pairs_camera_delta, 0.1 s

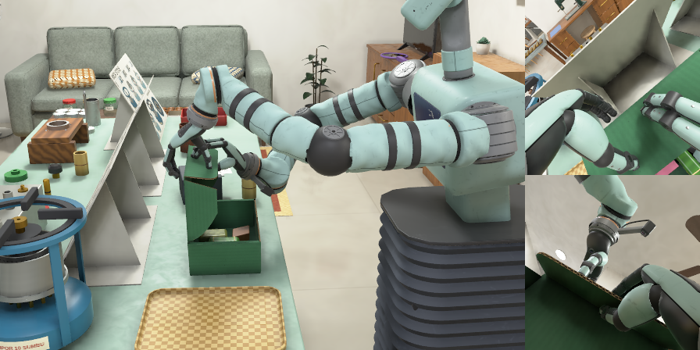R -142 -31 1400, -89 30 -35, -17 -92 -36, 6, tips 14 34 102, 13 52 104, 2 52 106. L -154 -15 1355, 20 85 48, 98 -22 -2, 58, tips 12 -2 105, 18 -73 105, 4 -74 106. Base. Camera 1468, 0 -94 -35

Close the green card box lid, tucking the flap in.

R: position x=-1 y=+0 z=+0 rotation rx=+0.0 ry=+0.1 rz=-0.2 grip=+24 thumb thumb_x=-1 thumb_y=-16 thumb_z=+2 index index_x=+1 index_y=+11 index_z=+1 middle middle_x=+0 middle_y=+10 middle_z=-1 | L: position x=+0 y=+2 z=+1 rotation rx=+0.0 ry=-0.1 rz=+0.1 grip=-2 thumb thumb_x=+3 thumb_y=-2 thumb_z=+0 index index_x=+0 index_y=+0 index_z=+0 middle middle_x=+0 middle_y=+0 middle_z=+0 | base forward=+0 left=+0 turn_left=+0.0
